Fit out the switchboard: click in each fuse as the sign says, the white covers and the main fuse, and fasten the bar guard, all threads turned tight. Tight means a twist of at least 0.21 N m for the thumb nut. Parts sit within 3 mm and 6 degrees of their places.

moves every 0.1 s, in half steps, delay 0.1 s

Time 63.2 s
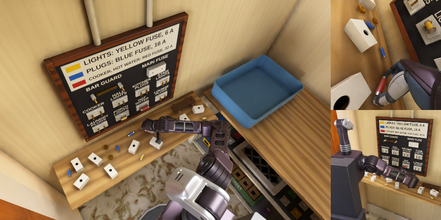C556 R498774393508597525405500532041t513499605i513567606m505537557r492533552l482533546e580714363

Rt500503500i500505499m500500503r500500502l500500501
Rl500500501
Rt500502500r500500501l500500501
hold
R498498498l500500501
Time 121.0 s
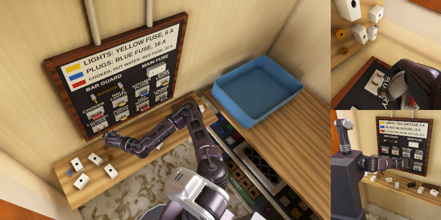C556 R451735365461534585409501458014t513521604i513558606m505537563r491534555l482533550e544698375

R406546431472500478500
R406546431468498477500
R407548433463498479500e406502451
R409548433459500480500
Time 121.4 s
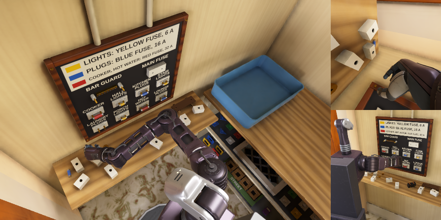C556 R431746351469557576410507457015t513520604i513558606m505537563r491534556l482533550e521701367

R411550434455500481500
R411554434450500484500
R414554438450500486500
R434550452459500490500
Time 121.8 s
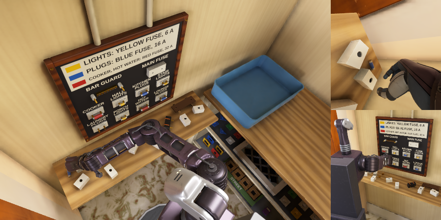C556 R413758337478582553410505456015t513520604i513558606m505537563r491534556l482533550e503703353

R457540469473500495500
R480528486486500499500
R494518497
hold
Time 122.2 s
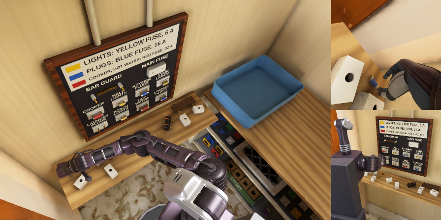C556 R405766331482591538411501455015t513520604i513558606m505537563r491534556l482533550e494705342

R502502500
hold
hold
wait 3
R504498499
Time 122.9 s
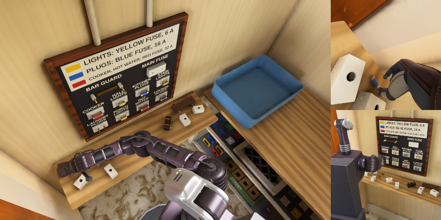C556 R405767331482591538411501455015t513520604i513558606m505537563r491534556l482533550e494706341

hold
hold
R500500498
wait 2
R499506496
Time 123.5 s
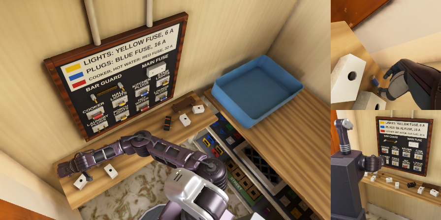C556 R405767331482591538411501455015t513520604i513558606m505537563r491534556l482533550e495706342

R500514492
R498522489
R498526491500502500500
R496524497
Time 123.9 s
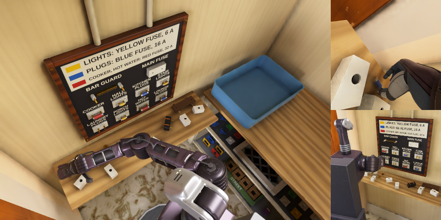C556 R405771330482591538410501455015t513520604i513558606m505537563r491534556l482533550e494708340

R497518504
R499512506
R500508502500500502500
hold
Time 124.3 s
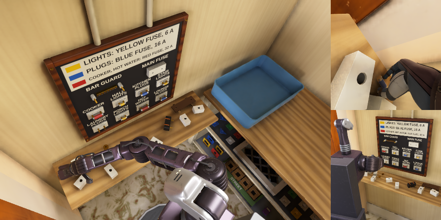C556 R404774331482591538410500456015t513520604i513558606m505537563r491534556l482533550e493710337

hold
Rt500504501i500494500
hold
Rt500504500
Rt500505500i501493500
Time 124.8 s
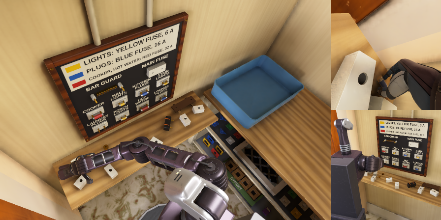C556 R404774331481591538410500456012t513522605i513555606m505537563r491534556l482533550e493710337

Rt500506500i500494500
Ri501493500
Rt500505500i501492499
Rt501509497i502489496m500500499
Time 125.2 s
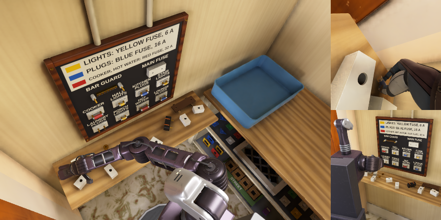C556 R404774331481591538410500456005t513527605i513551606m505537563r491534556l482533550e493710337

Rt503523490i505475488m500500497r500500498l501500498
Rt505536479i508464476
Rt506538477i509463474m500500497r500500497
Ri509462474m500500497l501500498
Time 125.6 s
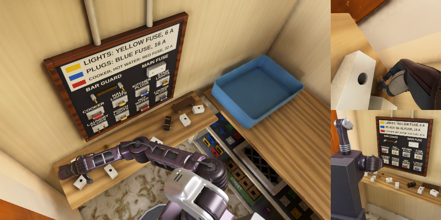C556 R404774331481591538410500456002t513528604i513548606m505537560r491534554l482533549e493710337

Rt505537478r500500498
Rm500500497r500500498l500500498
Ri509461473r500500498l500500498
hold
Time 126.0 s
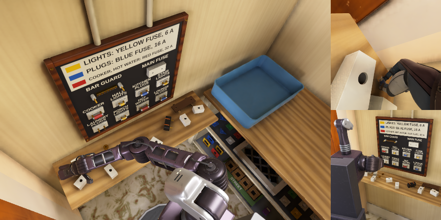C556 R404774331481591538410500456001t513530604i513549606m505537557r492534552l483533547e494710337

R500494498m500500498r500500498l500500498
R500482498
R511464494502502500500t505533481i508463476m500500498r500501498l500501498e508480530
R529448487504506503500t504526487i506469483m500500498r500501498
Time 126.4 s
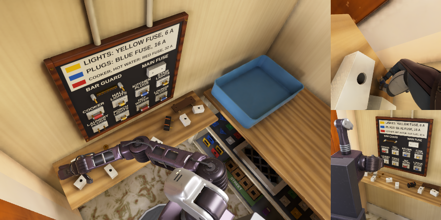C556 R404773331481591538410500456001t512530604i513549606m505537555r492533550l482533544e494710338

R554444476504510503500t503519492i505476489m500500498r500501498
R579444469502514502500t503523490i505473487l500501499
R598460466496518499500t504528487i506470484m500501499r500501499
R606486470493524495500t504531484i507467480
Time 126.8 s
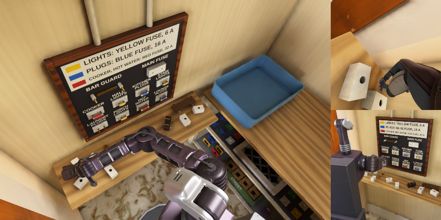C556 R414762327482590541408499462002t513528604i513549606m505537553r492535548l482534543e501707349

R599516474493530493500t505535481i508465477e543530519
R584542478499534496500t506538478i509462474r500501500
R560554483502530498500
R541552488504522501500
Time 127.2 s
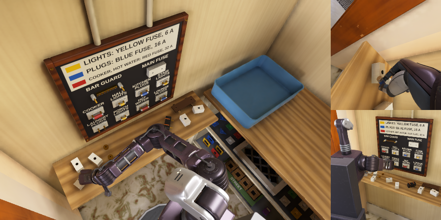C556 R434764322492591540402500481002t512529604i513548606m505538553r492535547l482535543e510713353

R524542492502514500500t505535481i508464477
R509530496t504528487i506470484m500500499r499501499
R502520498t503520492i504478490l500501499
R500512498t503519493i504479491l500501500
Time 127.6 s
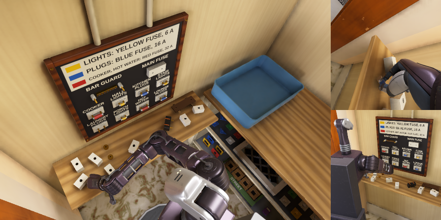C556 R440773320497591542400500492002t512529604i513548606m505538552r492536547l482535543e513720350

R500508498
Rm500500501
Rt503522491i504478489l500499500
Rt504526489i505474487
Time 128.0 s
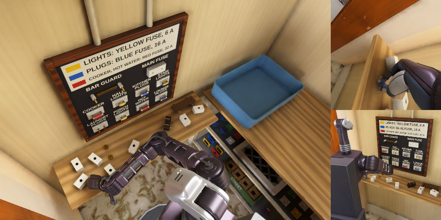C556 R440774320497591542400500492003t513528605i513548606m505538552r491537546l481536542e514721350

Rt504529486i506471484
R500500498t505532484i507468481
hold
hold
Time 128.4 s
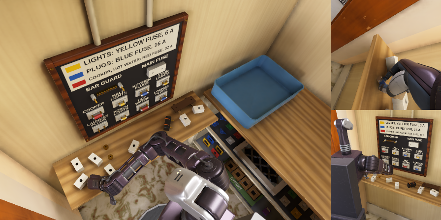C556 R440774320497591542400500492002t513528604i513548606m505538553r491537546l481535542e514721350

hold
Rt504528487i506472485
Rt501512496i502487495
Rt500499500i500501500
Rt500497500i500503500
Rt500496500i499505500
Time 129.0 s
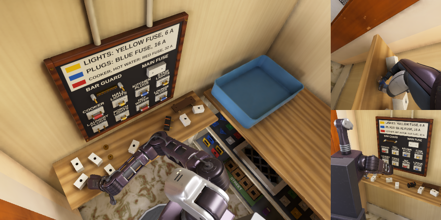C556 R440774320497591542400500492004t512527605i513549606m505538553r491537546l481535542e514721350

Rt500487499i499515499m500498503r500498503l501498502
Rt501476499i500529498m500500504r500499503l501499504
Rt500477500i500527499m500500505r500499504
Rt500485500i500516499m500500505r500499503l501499505
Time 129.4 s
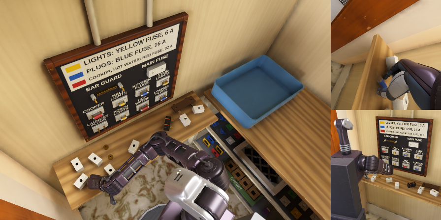C556 R440774320497591542400500492022t513515604i512563606m505537555r491535548l482533544e514721350

Ri500504500m500500504r501498504
Rm500499504l500499503
Rr500499503
Rm500499502l500500501
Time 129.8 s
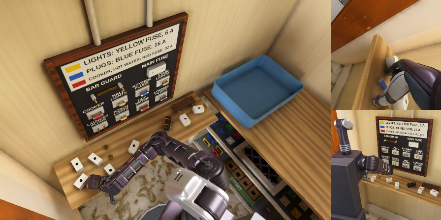C556 R440774320497591542400500492045t513500604i512579605m505537561r492534553l482532549e514721350

hold
Rr500500501
R500492498
R500482498
R504474501496494499500
R507470503488488500500
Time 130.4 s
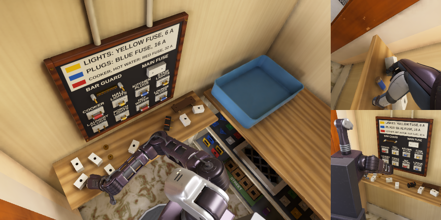C556 R440773320497591542400500492045t513500604i512578605m505536562r492533555l482532550e514721350

R511474506480478498500
R513482509474468495500
R511490506474458489500
R506492503474452487500
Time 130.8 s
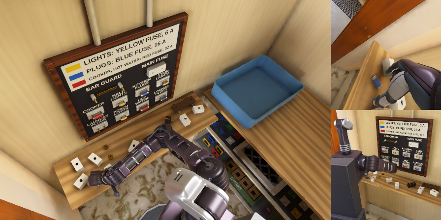C556 R442768321493595529403500477045t513500604i512578605m505536562r492533555l482532550e519716358

R498490500478446486500
R494488497486444487500
R493488495492442488500
R491490494495442493500
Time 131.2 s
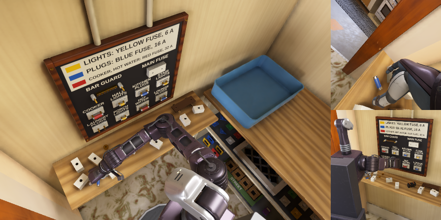C556 R443766321495599513418503443045t513500604i512578605m505536562r492533555l482532550e518704364

R493490497496440499500
R496490497497438504500
R499492496500438508500
R500494498501438515500
